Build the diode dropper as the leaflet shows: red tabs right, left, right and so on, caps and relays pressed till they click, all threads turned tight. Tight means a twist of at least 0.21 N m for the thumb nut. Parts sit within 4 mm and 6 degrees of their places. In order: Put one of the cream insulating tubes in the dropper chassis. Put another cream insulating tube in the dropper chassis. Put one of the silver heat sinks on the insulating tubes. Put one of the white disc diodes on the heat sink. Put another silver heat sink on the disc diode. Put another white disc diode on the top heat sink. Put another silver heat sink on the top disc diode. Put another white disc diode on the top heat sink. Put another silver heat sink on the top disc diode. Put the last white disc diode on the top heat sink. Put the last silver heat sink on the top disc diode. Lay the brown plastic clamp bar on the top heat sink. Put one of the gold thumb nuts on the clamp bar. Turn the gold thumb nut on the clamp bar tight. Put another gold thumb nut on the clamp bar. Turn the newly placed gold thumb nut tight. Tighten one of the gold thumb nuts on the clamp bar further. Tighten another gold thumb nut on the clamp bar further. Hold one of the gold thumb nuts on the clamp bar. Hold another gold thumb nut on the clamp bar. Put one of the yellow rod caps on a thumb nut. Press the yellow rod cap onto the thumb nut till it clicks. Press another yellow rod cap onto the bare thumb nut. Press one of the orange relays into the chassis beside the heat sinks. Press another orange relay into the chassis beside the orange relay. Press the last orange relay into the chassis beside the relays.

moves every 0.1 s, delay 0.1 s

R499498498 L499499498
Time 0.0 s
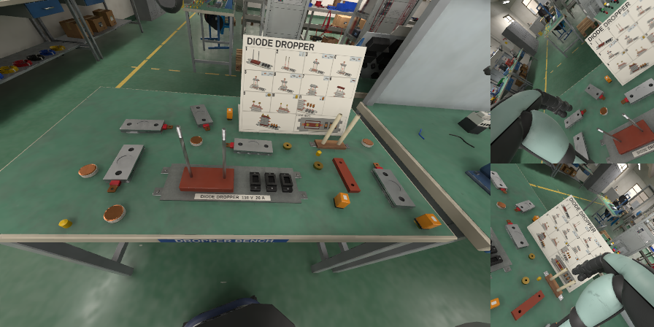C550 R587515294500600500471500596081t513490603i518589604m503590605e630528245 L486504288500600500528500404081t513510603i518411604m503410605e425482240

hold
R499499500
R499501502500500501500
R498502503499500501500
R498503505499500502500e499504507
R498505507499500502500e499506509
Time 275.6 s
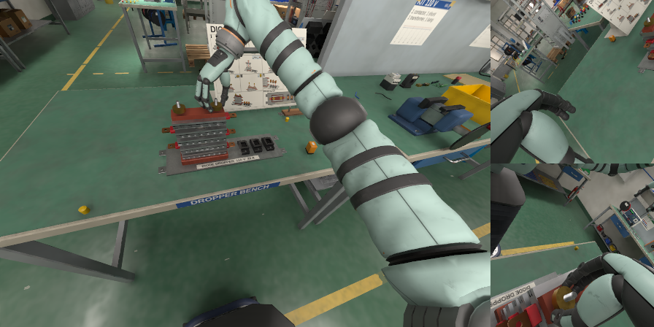C549 R485557342500600500424500436025t513517604i520556605m505555605e546543311 L387521275500600500508500400073t512503605i521418605m505418605e375519193

Ri499500500m500495500
Rt500508499i499497499m500497499
Rt502521495i498491497m500492496
Rt502526492i498487495m500490494
hold
Ri498486495m499488494
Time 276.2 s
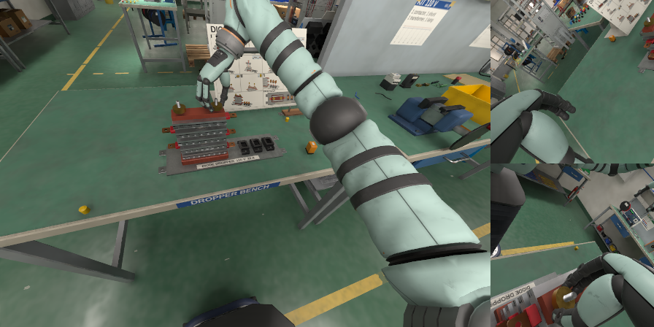C549 R485557342500600500424500435020t512520604i520554605m506552605e546543311 L387521275500600500508500400073t512503605i521418605m505418605e375519193

Rm499488495
Rt503524493
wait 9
Rt505524493i499487496
hold
hold
Rt504524492
hold
Rt503524492
hold
hold
hold
R502499498500512500500
R502499499500523500500
R502499499500527501500
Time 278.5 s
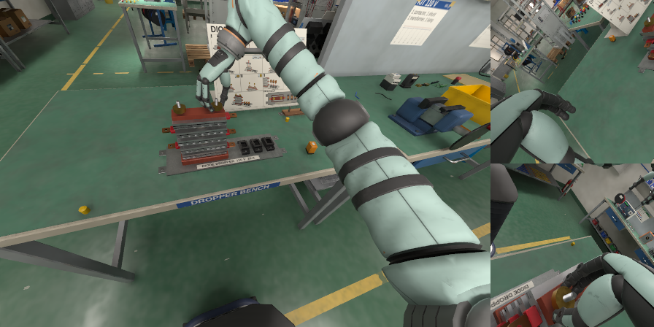C549 R485557342500600500416500445020t510520604i521553605m506552605e548544311 L387521275500600500508500400073t512503605i521418605m505418605e375519193

R502499499500526501500
R501499500500517501500
hold
hold
R501499500499514500500
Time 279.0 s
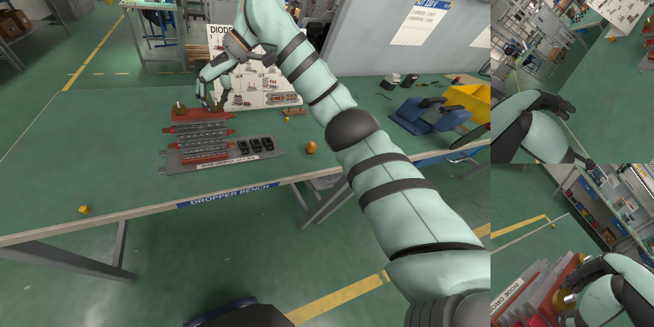C549 R485557342499600501404499472019t505521604i522551605m506553606e556549312 L387521275500600500508500400073t512503605i521418605m505418605e375519193

R501499500499526500500e513507500
R502498500500519500500
Rt516522494
R502498498t518520494m499490495
Rt518520494i497487495m499492496
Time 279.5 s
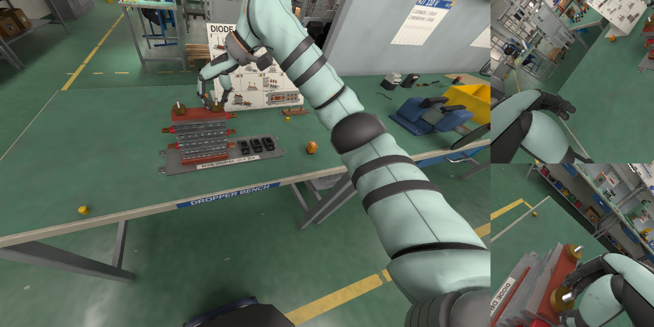C550 R485557343500600500400500496016t505522603i521553605m505549605e561550311 L387521275500600500508500400073t512503605i521418605m505418605e375519192

R502498496500503500500m500493497
R501498496500514500500
R501498496500524500500t516521493m500494497
R502498495500518501500
R501498495
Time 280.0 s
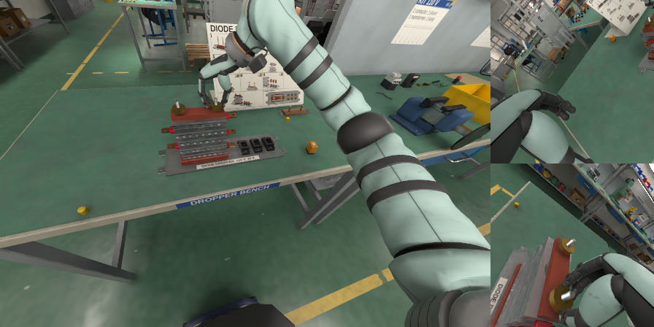C550 R485557343500600500402500518015t505523603i522552605m506549604e564549310 L387521275500600500508500400073t512503605i521418605m505418605e375519192

hold
hold
R501498495500518500500
R501498495500533500500
R501498495500524500500
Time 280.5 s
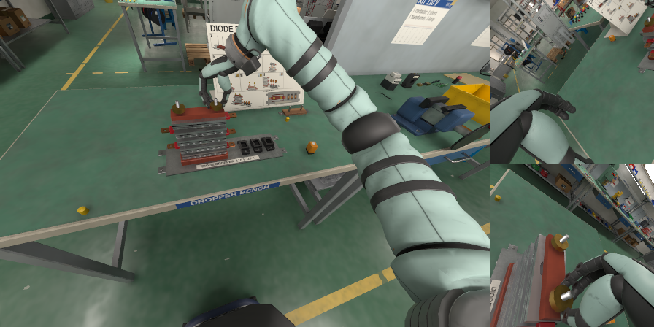C550 R485557343499600500410499543012t503526602i523553605m505548604e568547310 L387521275500600500508500400073t512503605i521418605m505418605e375519192

Rt520516495m500496498
Rt520515495m500496498
hold
Rt512511497i497489497m500498499
Rt505503500i499496499m500499500
Rt500499500i500501500m500501500
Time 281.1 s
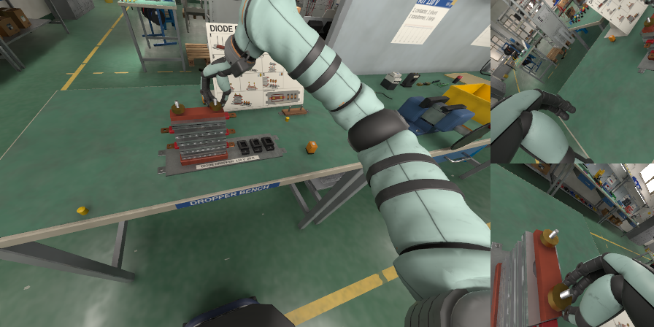C550 R486557343499600500413499550009t504528602i522553605m506546603e568547309 L387521275500600500508500400073t512503605i521418605m505418605e375519192

R498498493t501498500i500501500m500502500
Rt502498500i500502500m500502500
Rt502498500i500502500m500503500
Rt504495501i500505500m500508501
Rt508487502i500511499m500516501
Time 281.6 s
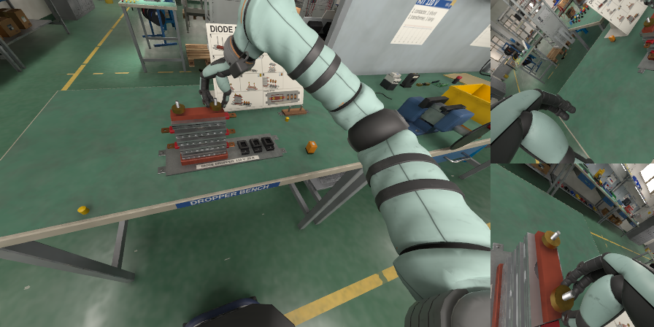C549 R485557343500600501413499550017t502524602i522557606m505551603e568547310 L387521275500600500508500400073t512503605i521418605m505418605e375519192

Rt511486502i499509500m500518501
Rt512487502i498506500m500512501
Rt506496501i498501500m500503501
Rt501502500
Rt498504500m500498500
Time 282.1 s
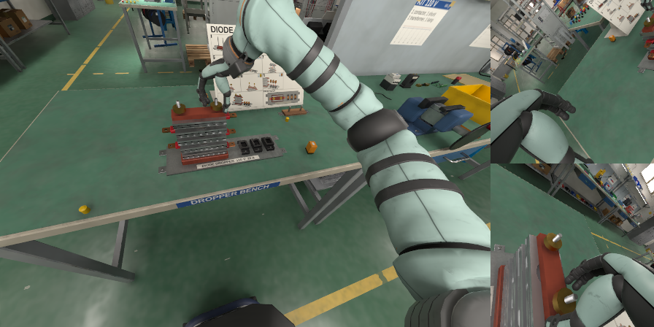C549 R485558343500600500413500550045t515509605i520566605m505568605e568547311 L387521275500600500508500400073t512503605i521418605m505418605e375519193

Rt498503500
Rm500499500
hold
R501498499500498500500
R501498499500484500500
R501499499500470500500
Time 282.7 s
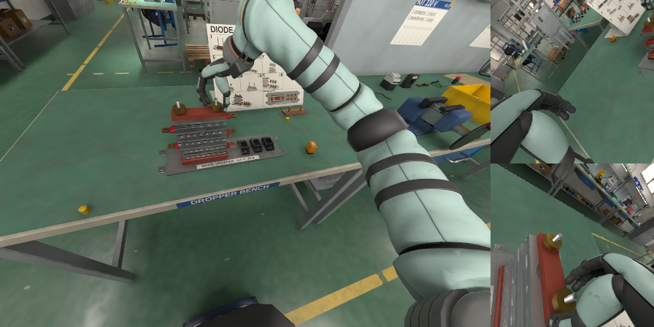C549 R485557343500600500413500549040t513513604i520565605m505566605e568547311 L387521275500600500508500400073t512503605i521418605m505418605e375519193

R501499500500464500500
R501499500500462500500e477507501
R501498499500462500500
R501498498501463500500
R501498498501463500500
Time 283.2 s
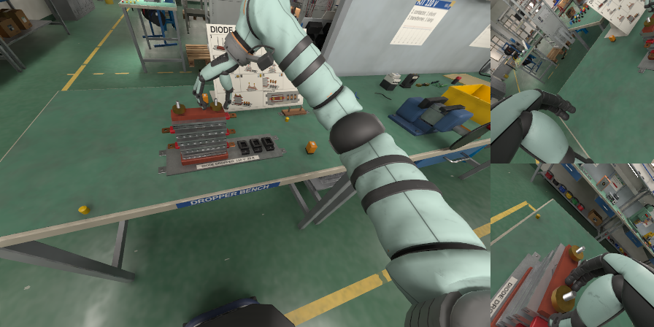C549 R485558343500600500401500485040t513513604i520566605m505566605e558549311 L387521275500600500508500400073t512503605i521418605m505418605e375519193

R501498499500465500500
R501499498500479500500
R502499496
hold
R503498498500500499500
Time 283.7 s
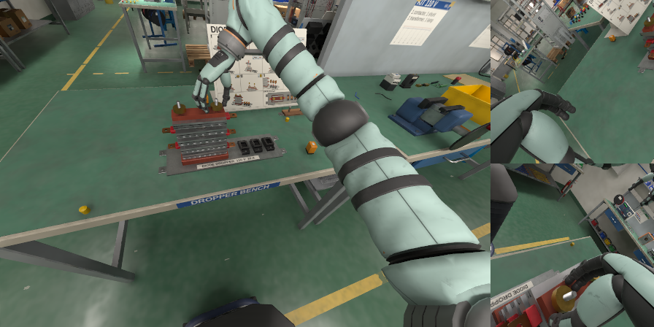C549 R485558342499600500419499441040t513513604i520566605m505566605e548545311 L387521275500600500508500400073t512503605i521418605m505418605e375519193

hold
hold
hold
R501499499t500503500i500497500m500496500
R500499499t500505500i500495500m500495500
